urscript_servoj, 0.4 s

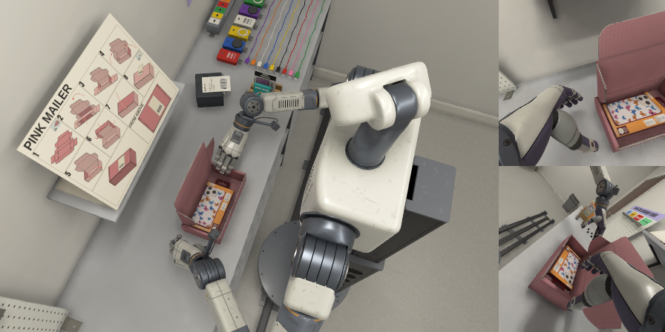R joints 1 34 -22 109 72 -63 -73, 403 -121 900, 21 20 -96, -1 98 21, 75, tips 15 5 127, 21 93 127, 4 98 126, -13 96 122, -27 97 106. L joints -2 54 -38 118 20 -39 67, 416 189 887, 1 -44 -90, -100 -5 1, 87, tips 15 4 124, 21 -98 125, 4 -98 125, -13 -98 121, -28 -98 106. Torso joints 842. Base. Camera 164 412 2122, 13 -40 -91, -94 -33 1
servoj([0.0127, 0.5933, -0.3853, 1.9104, 1.2584, -1.1077, -1.2713]) # right
rq_move(56) # right
set_thumb([0.015, 0.005, 0.127]) # right
set_index([0.021, 0.093, 0.127]) # right
set_middle([0.004, 0.098, 0.126]) # right
set_ring([-0.013, 0.096, 0.122]) # right
set_little([-0.027, 0.097, 0.106]) # right
servoj([-0.0295, 0.9427, -0.6563, 2.0531, 0.3552, -0.6777, 1.1744]) # left
rq_move(23) # left
set_thumb([0.015, 0.004, 0.124]) # left
set_index([0.021, -0.098, 0.125]) # left
set_middle([0.004, -0.098, 0.125]) # left
set_ring([-0.013, -0.098, 0.121]) # left
set_little([-0.028, -0.098, 0.106]) # left
set_torso([0.842])
set_base([0.000, 0.000, 0.0000])

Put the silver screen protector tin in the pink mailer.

servoj([-0.0491, 0.6818, -0.2687, 1.9154, 1.3994, -1.1316, -1.3546]) # right
rq_move(61) # right
set_thumb([0.015, 0.003, 0.124]) # right
set_index([0.021, 0.091, 0.125]) # right
set_middle([0.004, 0.089, 0.125]) # right
set_ring([-0.013, 0.088, 0.122]) # right
set_little([-0.028, 0.090, 0.109]) # right
servoj([-0.0290, 0.9420, -0.6567, 2.0530, 0.3549, -0.6789, 1.1741]) # left
rq_move(24) # left
set_little([-0.028, -0.099, 0.106]) # left
